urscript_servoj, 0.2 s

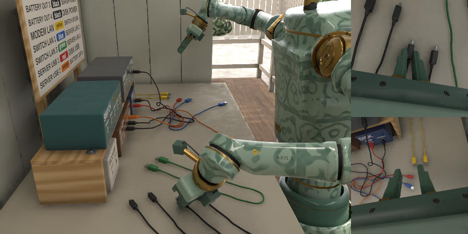R joints 143 89 -116 128 103 -87 66, 480 -394 1046, 60 1 -80, 1 -100 -1, 31. L joints 24 74 -22 102 113 -67 -23, 490 386 840, 35 -44 -83, -79 -62 0, 11. Torso joints 258. Base. Camera 508 1023 1324, 0 -92 -39, -100 1 -2
servoj([2.5015, 1.5540, -2.0288, 2.2305, 1.7961, -1.5207, 1.1514]) # right
rq_move(184) # right
servoj([0.4150, 1.2937, -0.3885, 1.7816, 1.9772, -1.1703, -0.4069]) # left
rq_move(230) # left
set_torso([0.258])
set_base([0.000, 0.000, 0.0000])

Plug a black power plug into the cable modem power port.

servoj([2.5017, 1.5545, -2.0287, 2.2301, 1.7961, -1.5204, 1.1506]) # right
servoj([0.4890, 1.3375, -0.3849, 1.8531, 1.9768, -1.2072, -0.2492]) # left
rq_move(254) # left
set_base([0.000, 0.000, 0.0003])
